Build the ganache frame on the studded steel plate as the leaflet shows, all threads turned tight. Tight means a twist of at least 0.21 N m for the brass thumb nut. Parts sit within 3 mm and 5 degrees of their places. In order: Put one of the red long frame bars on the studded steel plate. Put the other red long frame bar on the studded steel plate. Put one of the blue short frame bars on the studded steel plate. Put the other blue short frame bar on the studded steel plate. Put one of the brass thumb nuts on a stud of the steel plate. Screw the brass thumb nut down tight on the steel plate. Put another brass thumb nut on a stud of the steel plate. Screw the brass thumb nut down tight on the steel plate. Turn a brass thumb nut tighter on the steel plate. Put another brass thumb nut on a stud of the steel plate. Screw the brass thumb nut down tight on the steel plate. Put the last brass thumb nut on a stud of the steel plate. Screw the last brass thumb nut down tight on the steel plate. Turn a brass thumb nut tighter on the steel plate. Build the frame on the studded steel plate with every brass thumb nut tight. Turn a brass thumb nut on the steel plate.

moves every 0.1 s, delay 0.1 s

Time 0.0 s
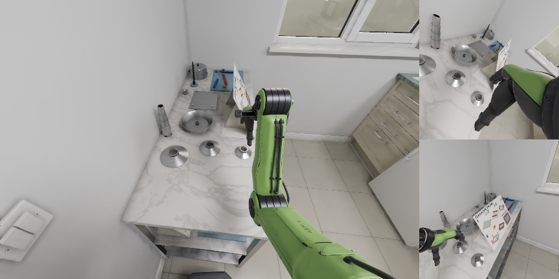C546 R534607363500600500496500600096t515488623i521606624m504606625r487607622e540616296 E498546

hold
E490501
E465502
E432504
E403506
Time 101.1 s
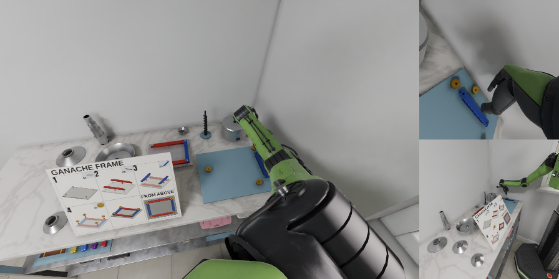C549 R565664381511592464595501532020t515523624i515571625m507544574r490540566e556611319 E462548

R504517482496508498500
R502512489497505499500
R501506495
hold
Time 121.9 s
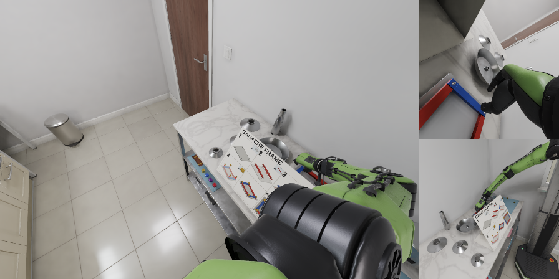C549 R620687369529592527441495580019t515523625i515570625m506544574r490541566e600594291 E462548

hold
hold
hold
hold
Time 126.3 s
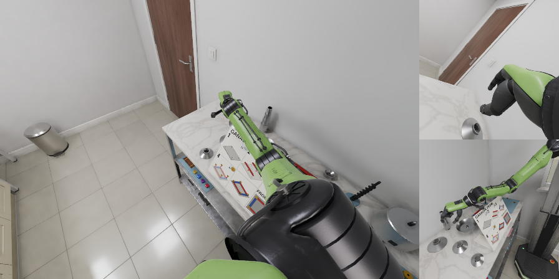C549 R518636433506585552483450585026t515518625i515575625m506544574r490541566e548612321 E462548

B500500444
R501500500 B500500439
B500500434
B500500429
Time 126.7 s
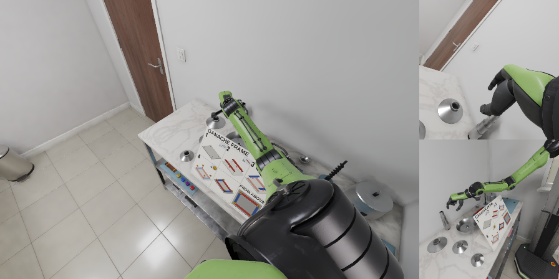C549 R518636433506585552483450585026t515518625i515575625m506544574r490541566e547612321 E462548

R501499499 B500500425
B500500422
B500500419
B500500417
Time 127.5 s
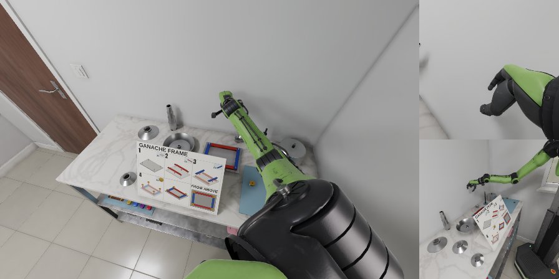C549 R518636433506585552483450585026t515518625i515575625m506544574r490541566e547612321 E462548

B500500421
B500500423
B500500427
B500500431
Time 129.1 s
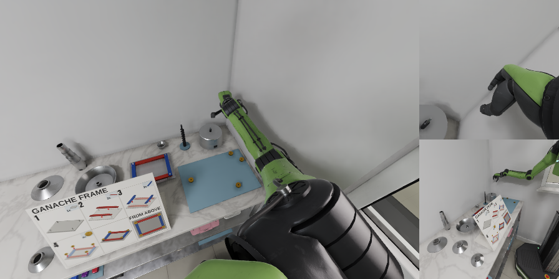C549 R517636433506585552483450585026t515518625i515575625m506544574r490541566e549612320 E462548

R510520487497498493500
R516530479495498490500
R519536474494497488500
R520540472493496487500
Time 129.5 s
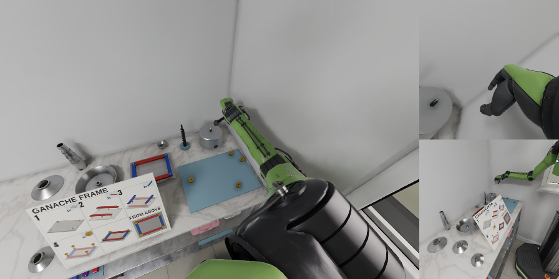C549 R523646427514587547475457587026t515518625i515575625m506544574r490541566e553614317 E462548

R520540472493496488500
R520540472492498489500
R520539471491499489500
R520539471490500490500
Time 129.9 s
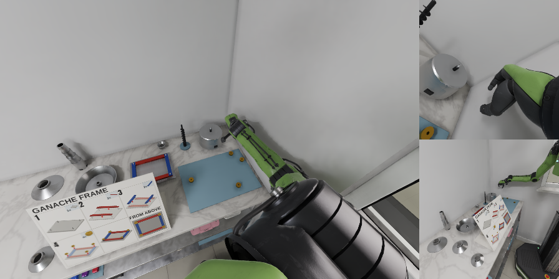C549 R532663414527588538465472589026t515518625i515575625m506544574r490541566e560617309 E462548

R521538471490502492500
R521537470489503493500
R521536470489504493500
R518533475491503495500
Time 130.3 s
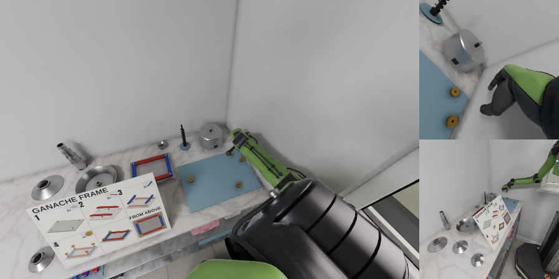C549 R542679401539589524465491593026t515518625i515575625m506544574r490541566e563620303 E462548

R512529481493501497500
R506524490
R501517497499498500500
R499509500
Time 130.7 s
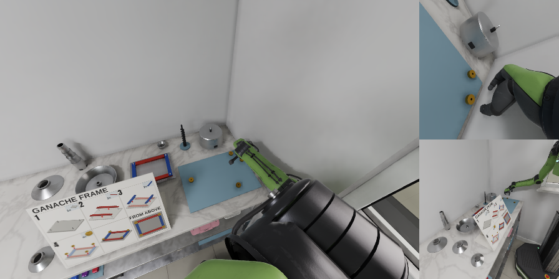C549 R547691394543589516466500594026t515518625i515575625m506544574r490541566e563623300 E462548

hold
hold
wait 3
R500500499
hold
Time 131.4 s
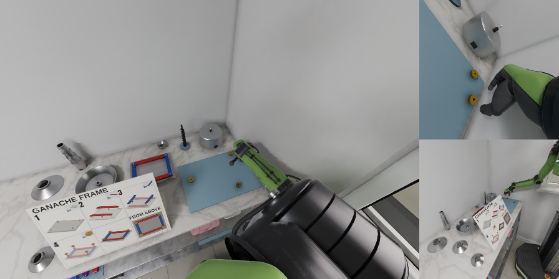C549 R547693394542589516465500594026t515518625i515575625m506544574r490541566e562623300 E462548

hold
hold
R501509498500498500500
R502517497500496500500
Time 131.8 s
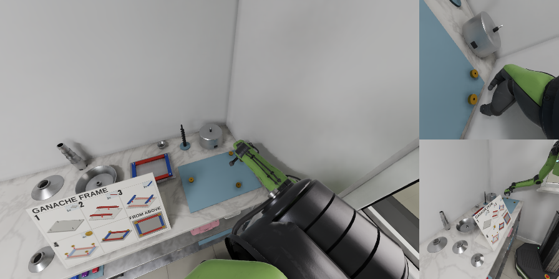C549 R547693394542589517464500593026t515518625i515575625m506544574r490541566e562623300 E462548

R501519497500496500500
R500517499500497500500
R500515499500497500500
R500512500500497500500
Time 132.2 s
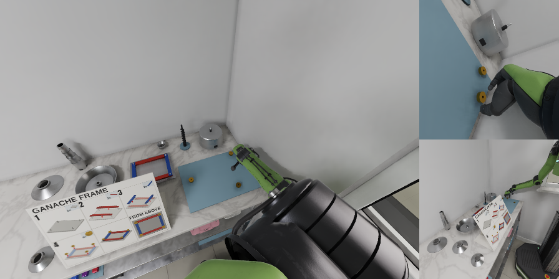C549 R548701393541589518459500591026t515518625i515575625m506544574r490541566e559624300 E462548

R500509500
R500506499500499500500
hold
hold
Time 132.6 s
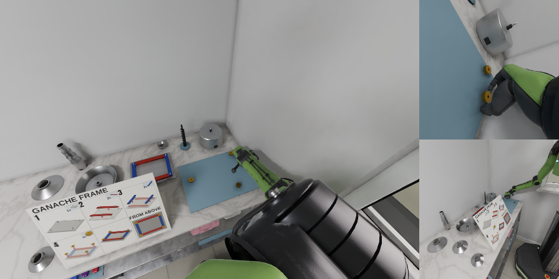C549 R548704393541589520457500590026t515518625i515575625m506544574r490541566e557625301 E462548

R500500500
hold
Rt500506500i500496500
Rt500507500
Rt500507500i500495500
Rt500506500i500495500
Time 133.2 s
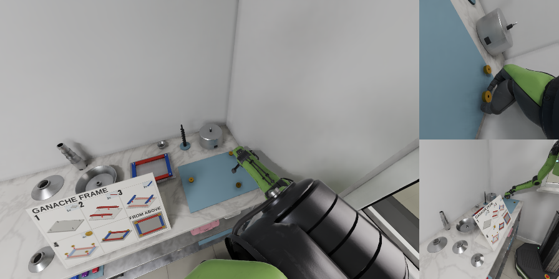C549 R548705393541589520457500590019t515523625i516572625m506544574r490541566e557625301 E462548

Rt500505500
Rt500505500i500495500
Rt500503500i500495500
Rt500503499i500498499
Rt500508498i500493498m500500499r500500499
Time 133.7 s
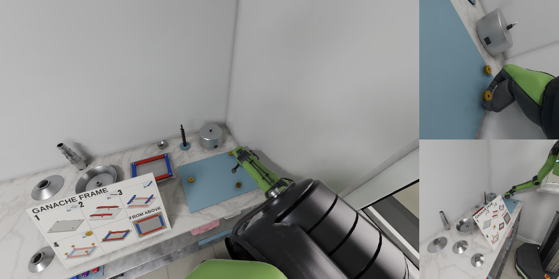C549 R548704393541589520457500590013t515528625i515568626m506544574r490541566e557625301 E462548

Rt501513496i501489497m500500497r500500497
Rt501513496i501488497
Rt501513496i502487497m500500497r500500497
Rm500500497r500500497
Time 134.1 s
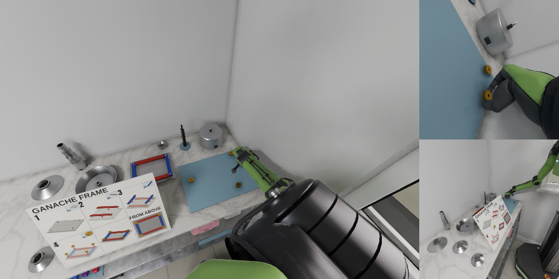C549 R548705393541589520457500590011t515530624i515567625m506544571r490541563e557625301 E462548

Rm500500497
Rt500510497i501489497m500500497r500500497
R499498500t500504499i500494499m500500497r500501497
R500490499500501500500m500500497
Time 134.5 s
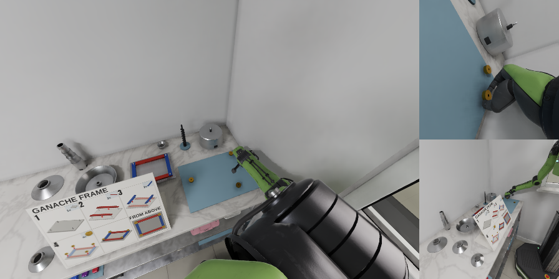C549 R548705393541589520457500590011t515530624i515567625m506544568r490541560e557625301 E462548

R498480498500502499500
R487473495499500498500t500506499
R474473491498497496500
R461481486496493496500
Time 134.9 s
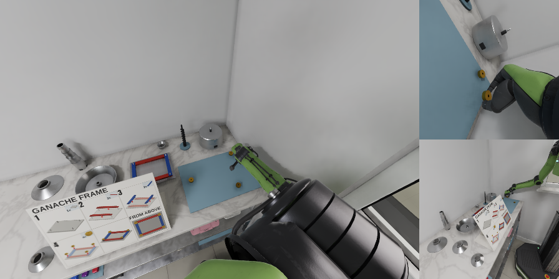C549 R544696391543588519457502590012t515529624i515567626m506544565r490542558e560624299 E462548

R452489483495489496500t500508498i501492498
R449495483495487496500t501509498m500501499r500501499
R448497484495487498500i502491498
R448499485496487499500t501510498i502490498m500501498r500501498
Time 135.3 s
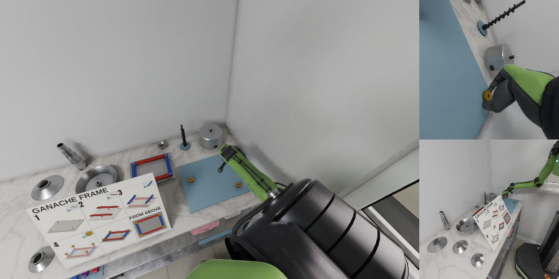C549 R524691385545587520443510582012t515529624i515567625m506544565r490542558e555628295 E462548

R448500486497487501500
R447501487498488502500t500508498i500492498
R447501488498489502500t500505498i500494498m500500501r500500501
R447500489498488502500
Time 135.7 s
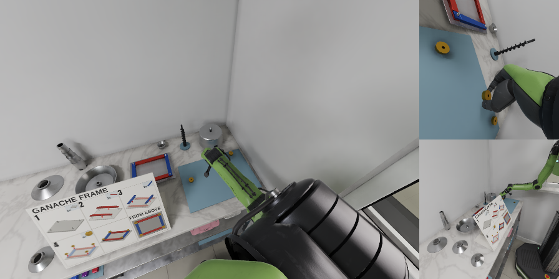C549 R502691379540588525429513569012t515529625i515567626m506545563r490543556e543633292 E462548

R447500489499488503500m500499502r500499502
R447500488500488503500t501506499i501495499
R448498488501488504500
R448498488502488504500
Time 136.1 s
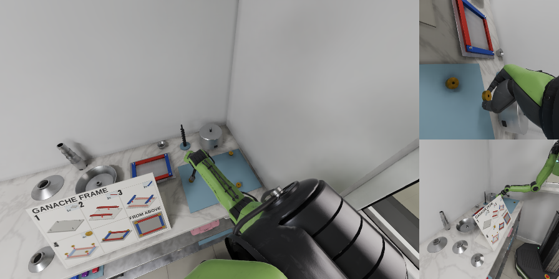C549 R479691375532590530417511555012t515529624i515567625m506544565r490542558e529634290 E462548

R448498488503488504500
R448497488503489504500
R449497488503489504500t500507499i501494499m500500501
R457500489503491503500
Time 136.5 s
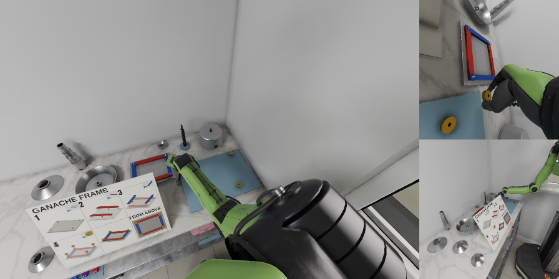C549 R457690370521590539409504541012t515529624i515567625m506544565r490542558e516634288 E462548

R467505490503493503500
R482510494t500507498i501492498m500501499
R494512497r500501499
R499508499500500500500
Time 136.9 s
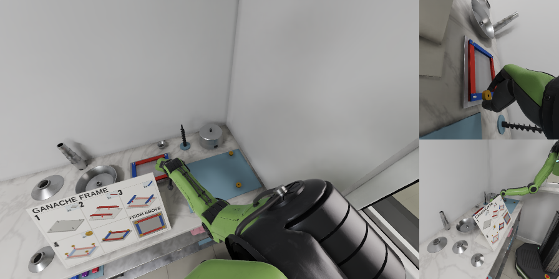C549 R445693367515589543406500533012t515529625i516567625m506544565r490542558e508632287 E462548

Rt500505499i500494499
hold
R500500499t501506499m500499501r500499501
hold
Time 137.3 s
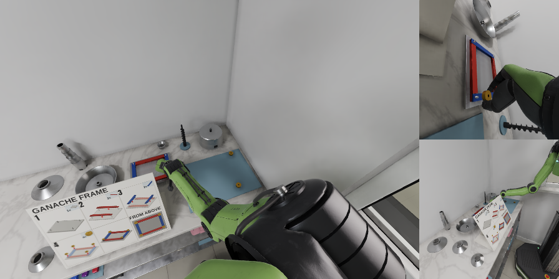C549 R445694367515589543405500533012t515529625i515567625m506545565r490543557e507632287 E462548

hold
R500504500
R501507500
R500507500
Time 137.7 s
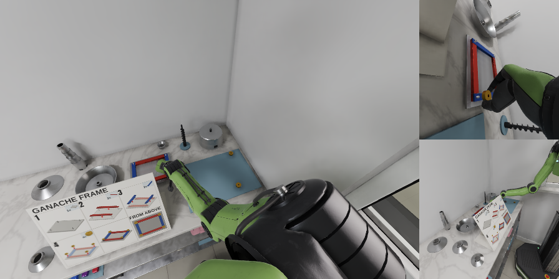C549 R445696367515589543406500533012t515529625i515567625m506544565r490542558e507632287 E462548

R500506500
R500505499
hold
hold
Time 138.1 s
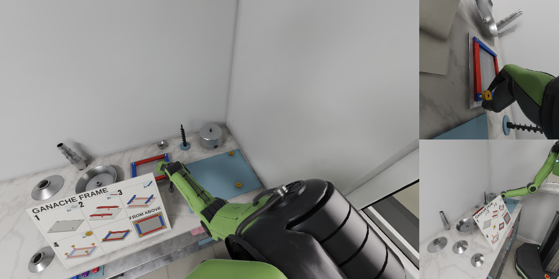C549 R445698367515589543406500533012t515529625i515567625m506544565r490542558e506632288 E462548

R500500500
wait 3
R500500500
hold
R499501500
R499502500
R500502500t499506498
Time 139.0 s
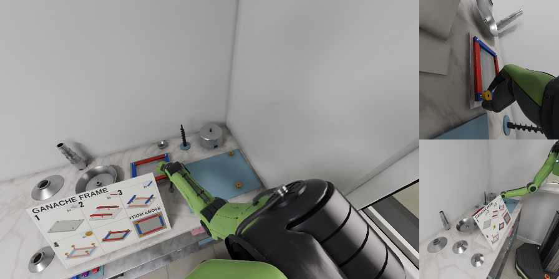C549 R445699367515589543406500533012t515529625i515567625m506544565r490542558e506631288 E462548

R500502500
R500502500
R500502500
R500502500
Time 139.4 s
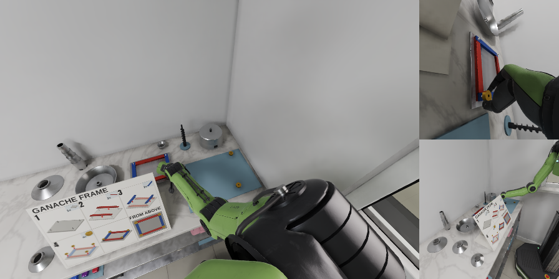C549 R445700367515589543406500533011t514529624i515567625m506544565r490542558e506631288 E462548

hold
hold
Rt501505499
hold
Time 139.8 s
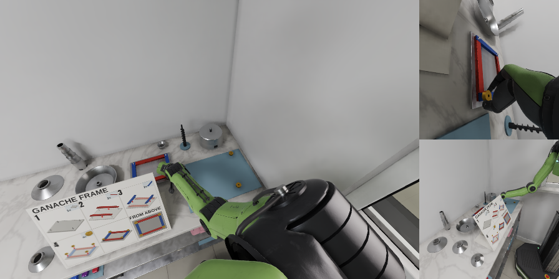C549 R445700367515589543406500533011t514529624i515568625m506544565r490542558e506631289 E462548

hold
Rt500503499i500497499
Rt499500500i500500501
Rt500499500i500502500
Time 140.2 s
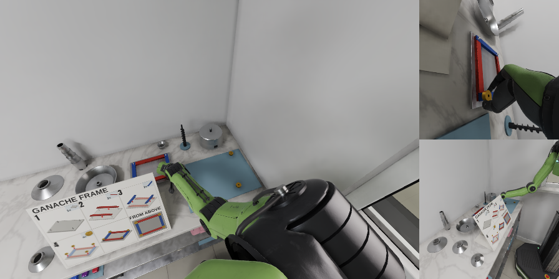C549 R445700367515589543406500533012t514529624i515568625m506544565r490542558e506631289 E462548

Rt500497500i500503500
Rt500496500i500503499
Rt500493500i500505500m500500502r500499502
Ri500503500m500499505r500499505
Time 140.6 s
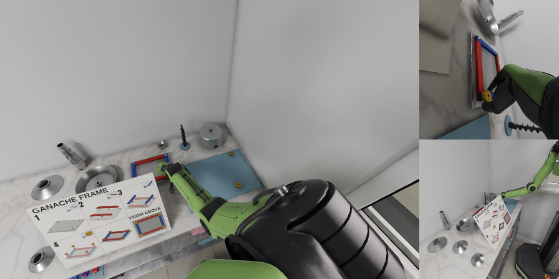C549 R445700367515589543406500533017t514526624i515571625m506544566r490542558e506631289 E462548

Rt501496500i500501500m500500506r500499506
Rm500500506r500499505
hold
Rr500500502
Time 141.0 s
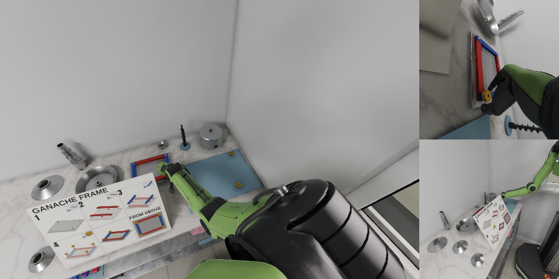C549 R445700367515589543406500533022t515521624i515574625m506543572r490540564e506631289 E462548

Rm500500501
Rm500500501
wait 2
R499500500497503501500
R498500500494506502500
R498500501491509504500
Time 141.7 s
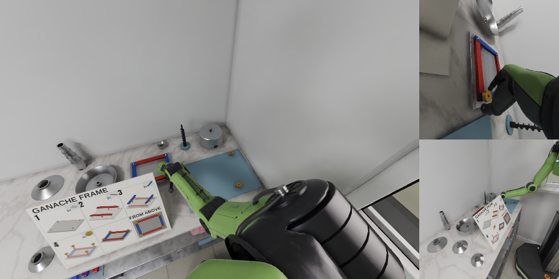C549 R445700367515591540407500536023t515521624i515574625m506543574r490540566e506631289 E462548

R500500502490512505500
R501499503490514505500
R501499502490514506500
R500499502491514506500
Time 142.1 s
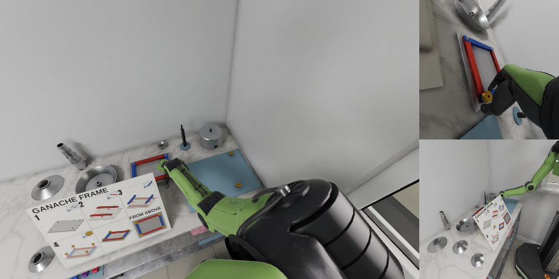C549 R445700367514596523415500552023t515521624i515574625m506543574r490540566e504629292 E462548

R500499502491515506500
R501499502492515507500
R501500501493514507500
R501500501494513506500
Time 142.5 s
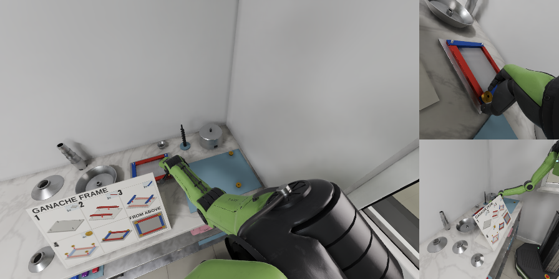C549 R445700367507599508428500569023t515521624i515574625m506543574r490540566e504628295 E462548

R501499501495511505500
R501499501496508504500
R500500500498505503500
R500500500
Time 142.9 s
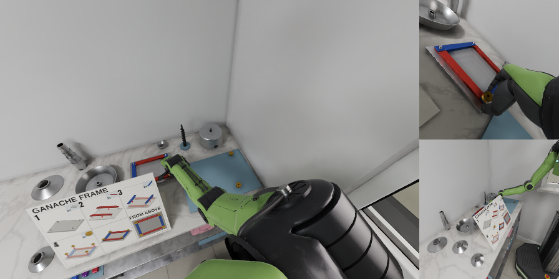C549 R445700367501600500439500579023t515521624i515574625m506543574r490540566e504628295 E462548

R500500500500501500500
hold
R500500500500500500500
Rt500504500i500495500
hold
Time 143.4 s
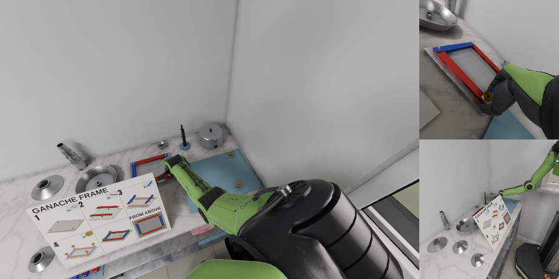C549 R445700367500600500440500580022t515521624i515574625m506543574r490540566e504628295 E462548

Rt500504500i500494500
Rt500504500i500494500
Ri500494500
Rt500503500i500499499
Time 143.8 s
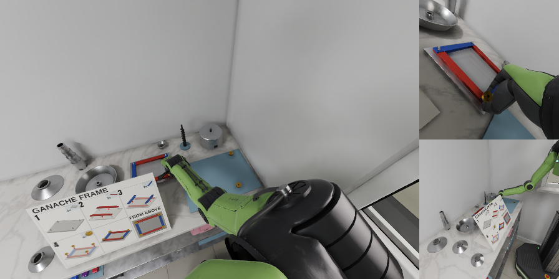C549 R445700367500600500440500580015t515526624i515568626m506543574r490540566e504628295 E462548

Rt500504500i500500499
Rt500503499i501493498
Rt501506498i502488498m500500498r500500498
Rt501509498i502484497m500500497r500500497
Rt501510498i502486497m500500497
Rm500500497r500500497
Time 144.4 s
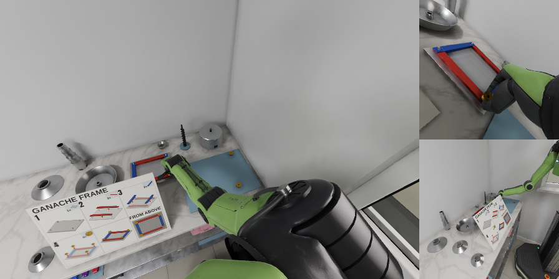C549 R445700367500600500440500580012t515528624i515566626m506543572r490540564e504628295 E462548

Rm500500497r500500497
Rt501509498i501489497m500500497
Rt501510497i502487496m500500497r500500497
Rm500500497
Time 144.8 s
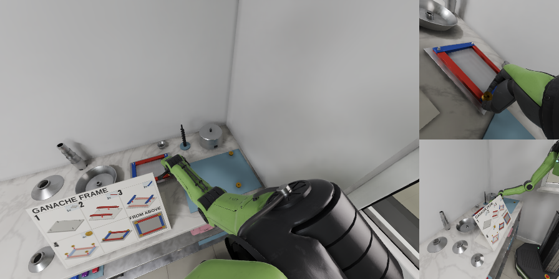C549 R445700367500600500440500580012t515528624i515565626m507543568r490540560e504628295 E462548

Rm500500497r500501497
Ri501488497m500500497
hold
Rm500501498r500501499
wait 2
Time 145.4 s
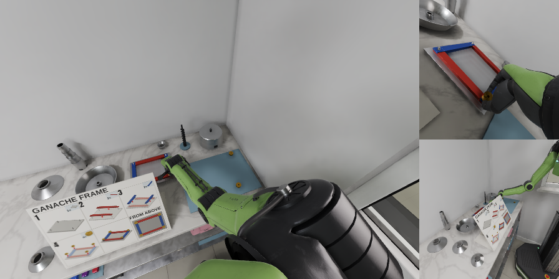C549 R445700367500600500440500580012t515528624i515566626m507544564r490542557e504628295 E462548

Ri502487496m500501499r500501499
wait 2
Rt501506499i501494499m500499502r500499502
Rt500496500i500504500m500499503
Rt498495500i501505500m500499503r500499503
Rt493497500i507503500m500500503r500500502
Rt487502500i513498500r500500502
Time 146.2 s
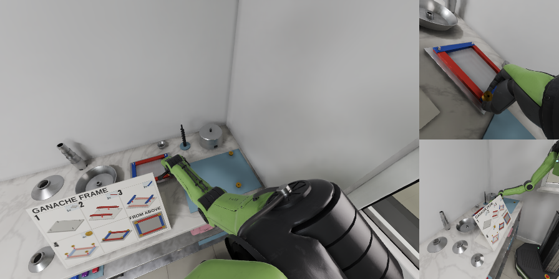C549 R445700367500600500440500580016t515526624i516569626m507544565r490542558e504628295 E462548

Rt485507500i515493500m500500502r500500502
Rt489508500i510492500
Rt497510500i502491499m500500501r500499502
Rt506512499i495488498m500500501
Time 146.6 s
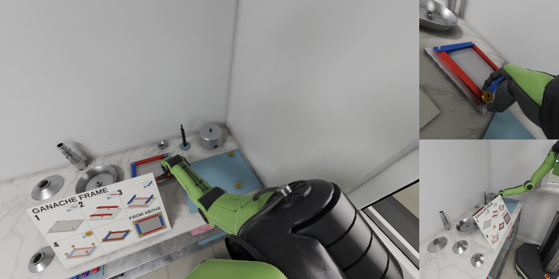C549 R445700367500600500440500580010t500529624i531564626m507544567r490542560e504628295 E462548

Rt510513498i493487496
Rt511507499i494491497m500500501
Rm500500501
Rt511507499i494492497
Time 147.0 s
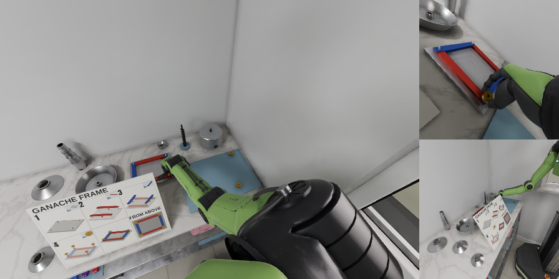C549 R445700367500600500440500580002t501535624i529559625m507544568r490541562e504628295 E462548

Rt512508498i494492497r500500501
Rt513508497i493492496
Rt513509496i492491496
Rt513510496i493490496
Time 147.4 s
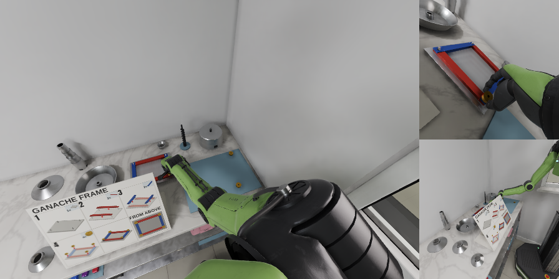C549 R445700367500600500440500580007t505531624i525563626m507544569r490541562e504628295 E462548

Rt511512496i494488496m500500501
Rt509513497i497487497
Rt504499500i498501500
Rt502496500i499504500
